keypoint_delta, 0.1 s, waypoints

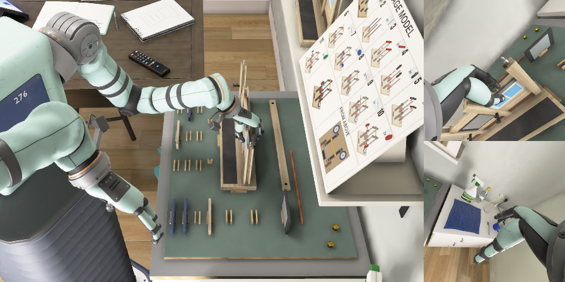R -130 653 388, 0 100 0, 85 0 -53, 81, tips 13 -10 103, 18 89 104, 3 90 105. L 103 952 829, 1 100 -1, -100 1 -4, 15, tips 13 -26 105, 18 -53 106, 4 -54 105. Base. Camera 1106, 0 76 65, 100 0 0

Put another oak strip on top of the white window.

R500500499500500500500501500 L482487494492501499506501500t500504499i500496500m500497500 B500500500
